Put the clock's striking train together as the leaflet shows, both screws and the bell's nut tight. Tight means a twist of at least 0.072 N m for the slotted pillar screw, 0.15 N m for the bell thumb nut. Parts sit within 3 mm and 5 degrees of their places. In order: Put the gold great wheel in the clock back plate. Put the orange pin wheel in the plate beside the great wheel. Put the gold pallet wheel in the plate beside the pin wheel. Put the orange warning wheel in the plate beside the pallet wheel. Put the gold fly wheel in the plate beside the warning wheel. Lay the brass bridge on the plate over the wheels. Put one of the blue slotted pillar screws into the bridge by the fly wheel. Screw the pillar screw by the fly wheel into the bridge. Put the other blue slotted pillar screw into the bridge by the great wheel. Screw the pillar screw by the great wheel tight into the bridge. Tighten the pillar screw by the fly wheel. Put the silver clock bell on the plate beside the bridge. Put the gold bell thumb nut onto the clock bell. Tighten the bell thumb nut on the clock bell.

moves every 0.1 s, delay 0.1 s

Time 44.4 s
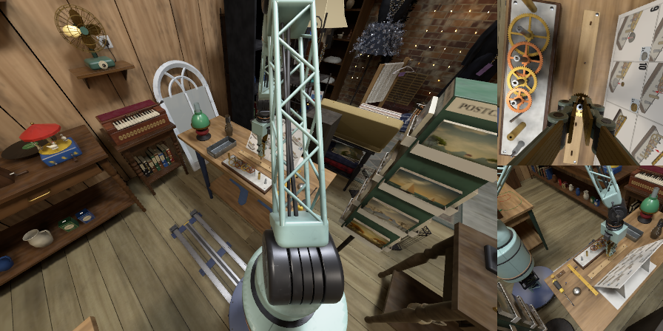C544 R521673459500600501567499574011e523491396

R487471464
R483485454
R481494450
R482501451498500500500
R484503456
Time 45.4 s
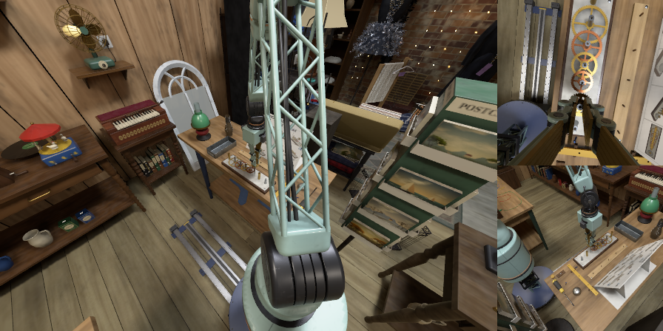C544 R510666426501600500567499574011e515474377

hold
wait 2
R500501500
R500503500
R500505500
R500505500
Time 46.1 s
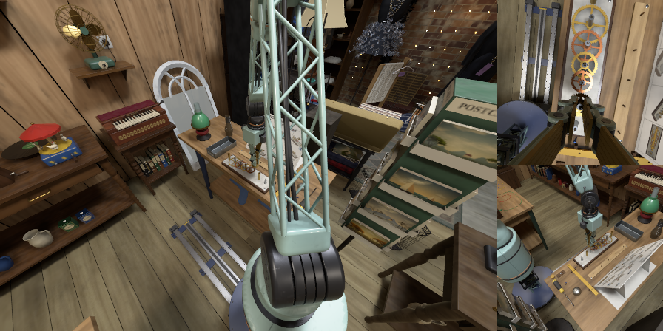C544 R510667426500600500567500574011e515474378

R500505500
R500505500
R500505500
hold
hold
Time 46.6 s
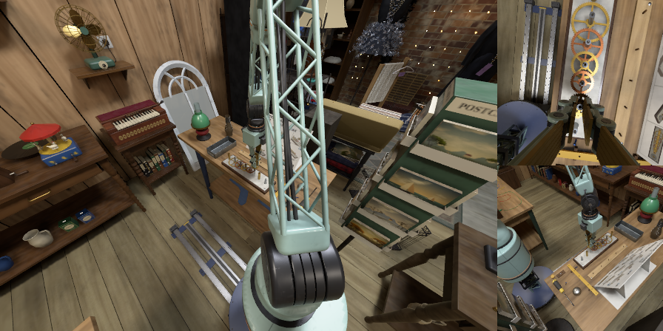C544 R510670426500600500567500574011e514476380

hold
R500508500
R500516500
R500520501
R500518500
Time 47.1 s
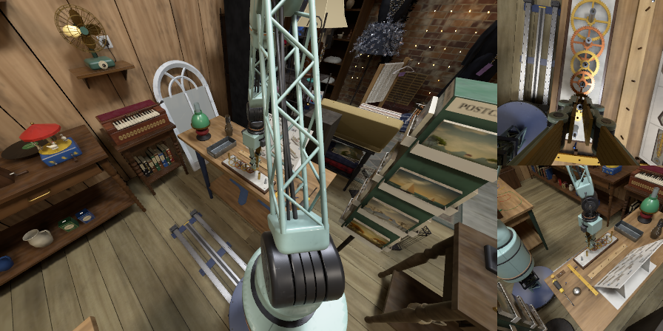C544 R510674426500600500567500574011e514479383

R500516500
R500514500
R500510500
R500507500
hold
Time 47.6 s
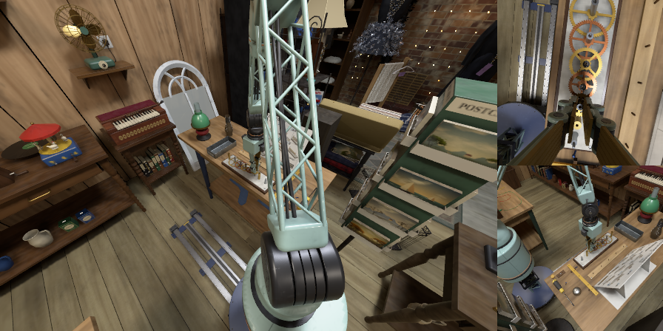C544 R510682426500600500567500574011e513485389

hold
R500501500
hold
R500501500500500500531
hold
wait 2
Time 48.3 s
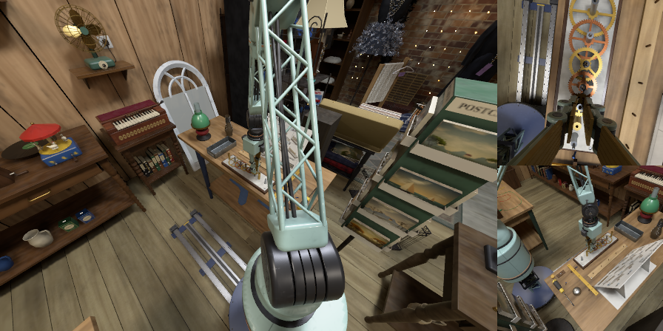C544 R510682427500600500567500574019e513485390

hold
hold
R501497500
R508485498500498500500
R517473495500493500500
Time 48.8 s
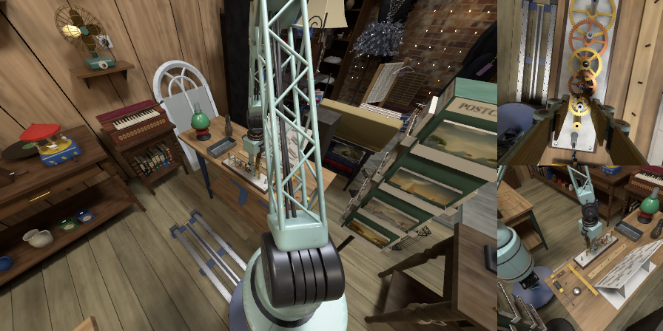C544 R510681426501600500567500574042e514485390

R523476494500483500500
R526489494499473500500
R529498494499468500500
R534500491500467499500
R536501491500467499500
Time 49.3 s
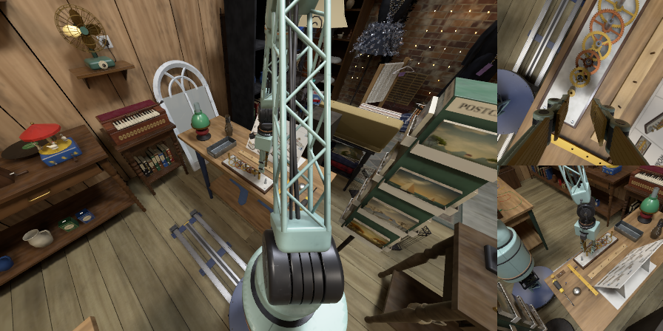C544 R524673423500600500531500595042e523478383

R537501491499468499500
R537501491499468499500
R537501490500468499500
R537502491500467499500
R537502491500467499500
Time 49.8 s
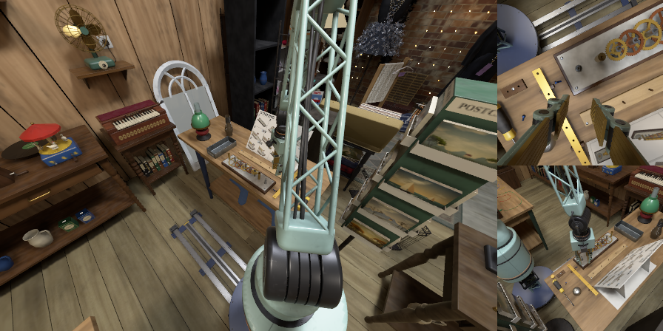C544 R543674418499600500471499596042e538477381

R534505492500468498500
R530510493500469498500
R524521494499478498500
R518530495499488499500
R509530498500495499500
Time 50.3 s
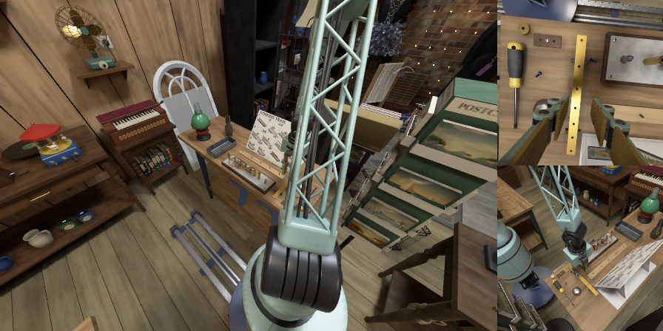C544 R559681414499600500428500569042e551481383

R503523500
R500513499
hold
hold
hold
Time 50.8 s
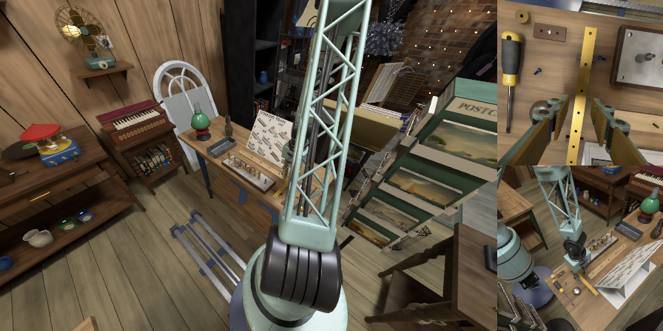C544 R561689414500600500426500567042e555489391

R500506501
R500512501
R500514501
R500512500
R500511500
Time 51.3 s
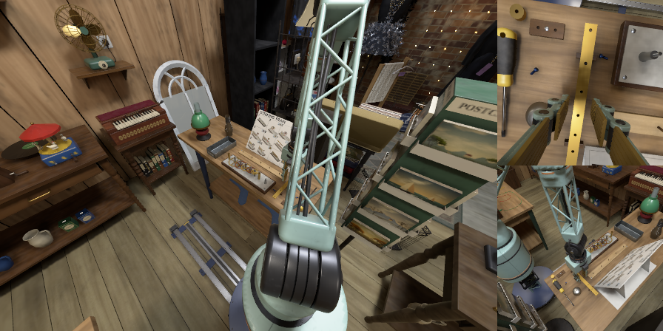C544 R561693414500600500426500567042e556492394

R501510500
R500505500
hold
hold
hold
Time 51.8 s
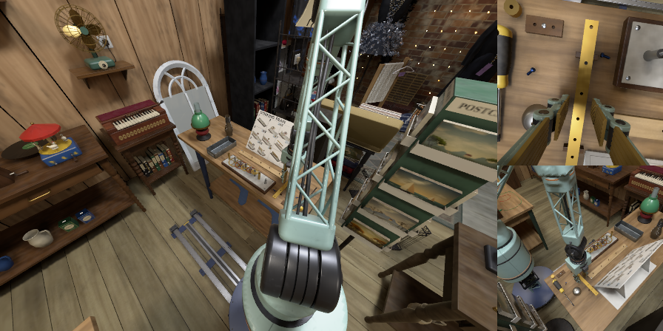C544 R561697414500600500426500567042e556496396

R500500500500500500460
R500500500500500500460
R500500500500500500460
R500500500500500500464
hold
hold
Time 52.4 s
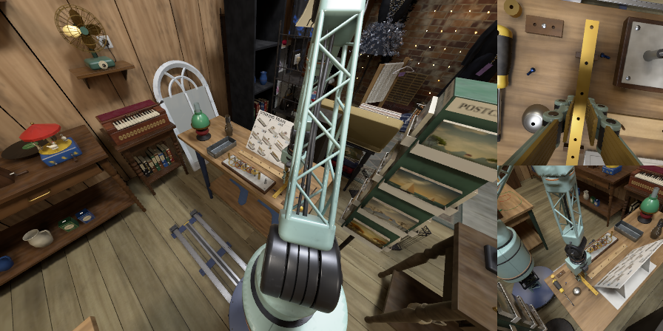C544 R561697414500600500426500567021e556495396

hold
hold
R500486500
R500470500
R500456499
R499452500500501500500
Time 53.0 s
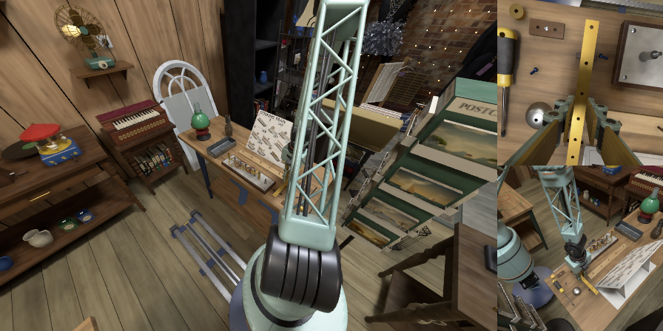C544 R561691414500600500426500567021e555490392

R490455504499504500500
R481464508499508500500
R472480512499516500500
R467491515500524500500
R461499517501527501500
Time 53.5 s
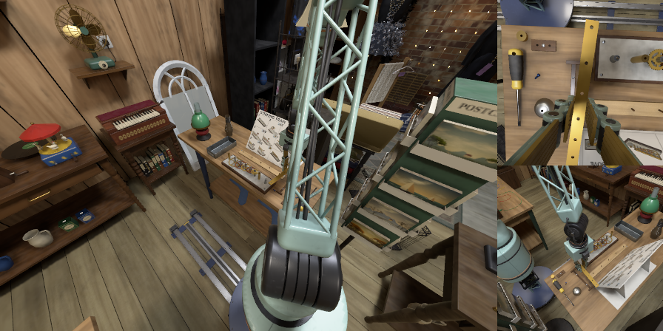C544 R554671417501600500436501577021e545475378

R458502518501528501500
R456502518501528501500
R455502519501528502500
R456502518501528502500
R456502519501528502500
